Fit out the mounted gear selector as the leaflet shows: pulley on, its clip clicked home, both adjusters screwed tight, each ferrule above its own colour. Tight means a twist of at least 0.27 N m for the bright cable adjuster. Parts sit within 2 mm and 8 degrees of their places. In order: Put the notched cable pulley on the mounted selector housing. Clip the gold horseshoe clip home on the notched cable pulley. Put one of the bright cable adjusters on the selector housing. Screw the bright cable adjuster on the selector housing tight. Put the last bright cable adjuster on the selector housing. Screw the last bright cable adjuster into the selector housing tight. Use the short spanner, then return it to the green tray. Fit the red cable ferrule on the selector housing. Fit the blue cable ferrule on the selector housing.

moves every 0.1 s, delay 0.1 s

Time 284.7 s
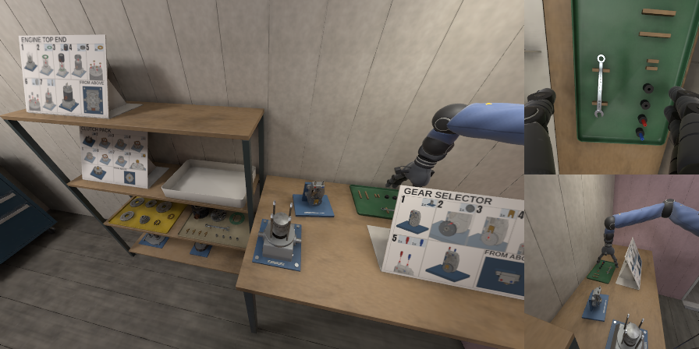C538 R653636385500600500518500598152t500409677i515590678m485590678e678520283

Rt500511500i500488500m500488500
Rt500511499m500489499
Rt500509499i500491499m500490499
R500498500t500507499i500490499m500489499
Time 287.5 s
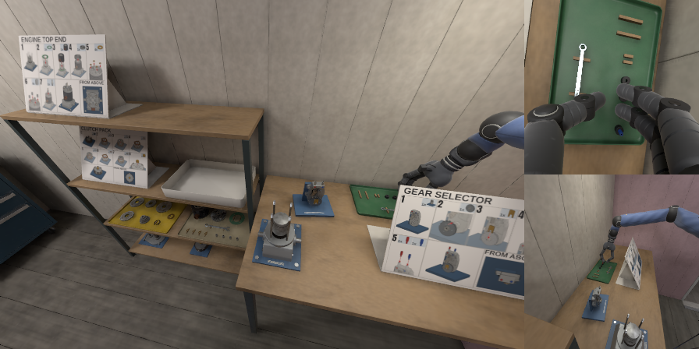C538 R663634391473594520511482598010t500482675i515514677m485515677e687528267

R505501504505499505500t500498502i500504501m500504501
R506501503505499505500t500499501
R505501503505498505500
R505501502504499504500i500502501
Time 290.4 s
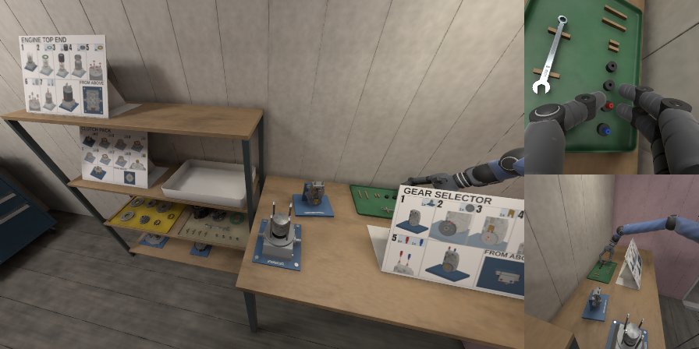C538 R672646399450578538511462592015t500481676i515518678m485518678e692545259

R499500498
hold
Rt500504500i500496500m500497500
R498498500i500495500m500496500
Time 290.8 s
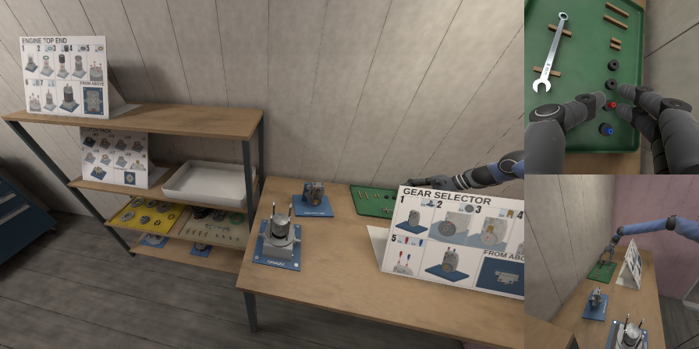C538 R672647398450578538511462592015t500481676i515518678m485518678e692546259

Rt500504500i500495500
Rt500504500i500494500m500496500
Rt500504500i500495500m500496500
Rt500504500i500494499m500496500
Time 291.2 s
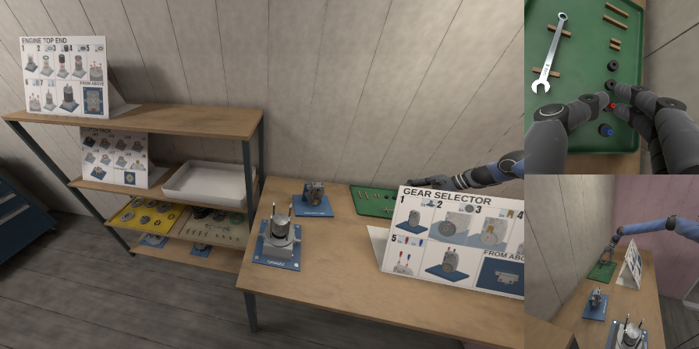C538 R671647399450578538511462592004t500486676i515512678m485513678e692546259

Rt500504500i500495499m500496500
Rt500501500i500499500m500501500
Rt500502499i500499499m500498499
Rt500505498i500497499m500496498
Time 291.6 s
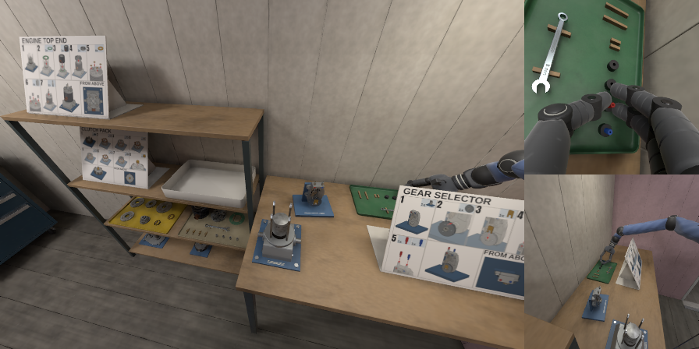C538 R671647399450578538511462592000t500488677i515508678m485512678e692546259

Rt500506497i500496498m500494498
hold
Rt500506498i500497499m500493498
Rt500505498
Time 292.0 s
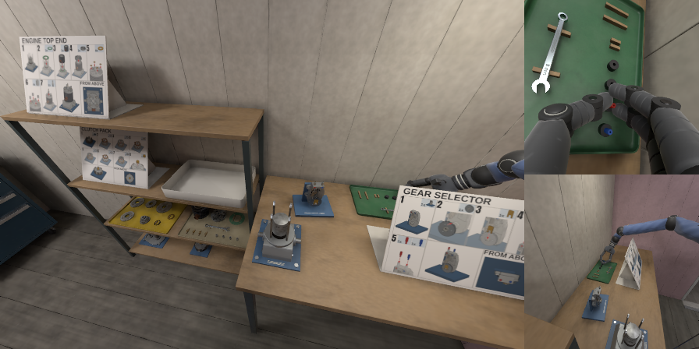C538 R671647399450578538511462592000t500490676i515505676m485512678e692546259

hold
Ri500497499m500493497
R499496499
R499493499
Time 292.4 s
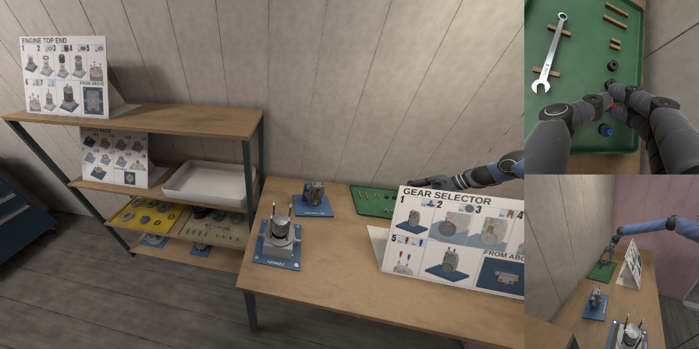C538 R671647399450578538511462592000t500490676i515504676m485511678e692546259

R499490499
R499487499
R499484500
R498483500
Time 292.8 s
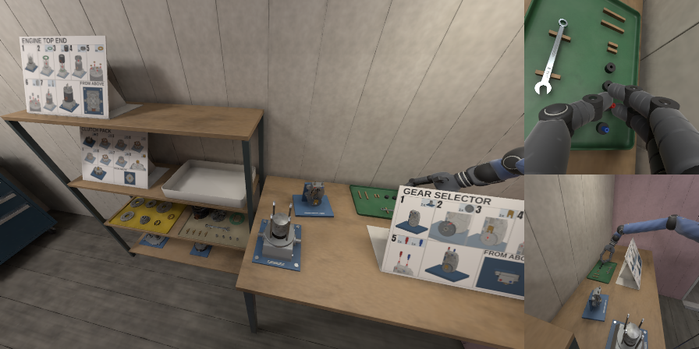C538 R672643398450578538511462592000t500490676i515504676m485511678e692545258

R498488499
R499494499
hold
hold
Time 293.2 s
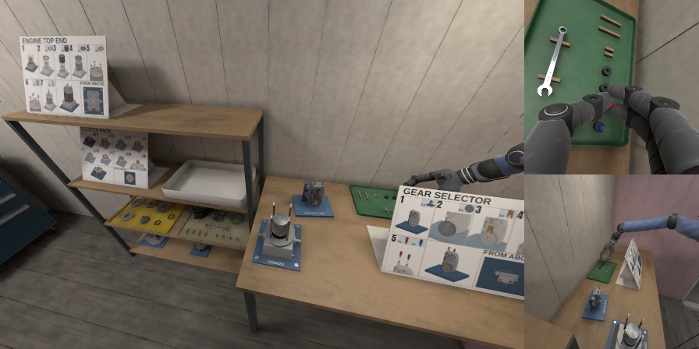C537 R672639399450578538511462592000t500490676i515504676m485511678e692543258

R486489498500499500500
R473478496
R461468494500498499500e502489492
R454464493500498499500e501487493
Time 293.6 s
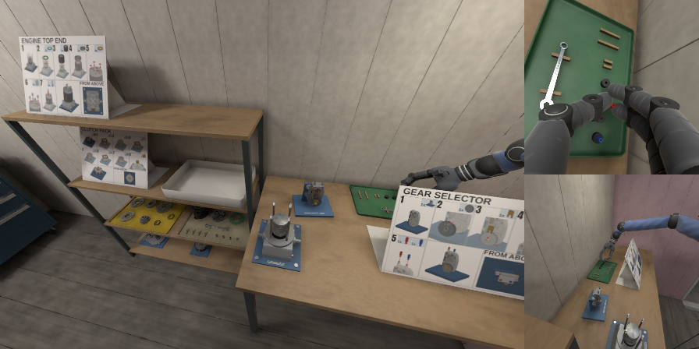C538 R664634397450578538510462592000t500490676i515504676m485511678e693542256

R451461493500498499500e500488495
R450461493500498500500e499490498
R449463493500497500500e498489501
R448465493500497500500e498489502
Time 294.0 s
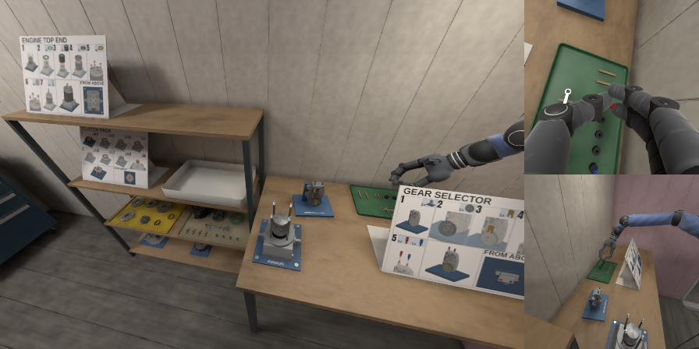C537 R644618395450578537507461592000t500490676i515504676m485511678e693536252

R444466493500497500500e497489505
R443470492500497500500e497492507
R442475492e496492509
R440480492500498500500e496493511
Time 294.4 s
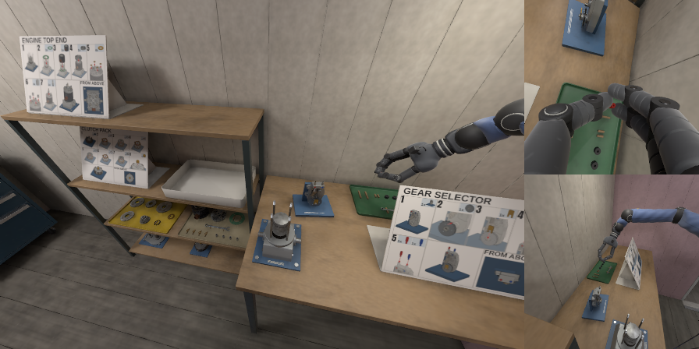C537 R622605392449579535503461592000t500490676i515504676m485511678e692531254

R438486492500497500500e495494515
R438491492500497500500e494496518
R438496491500497500500e493497520
R438499491501497500500e492498522
